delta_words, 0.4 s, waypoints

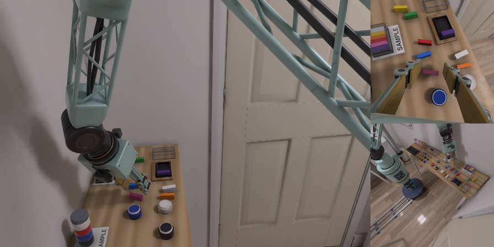R -180 560 690, 17 87 47, 94 0 -33, 62. Camera 618, -1 44 90, 100 3 0

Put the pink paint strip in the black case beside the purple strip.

R down 17 away 1 tipaway 0
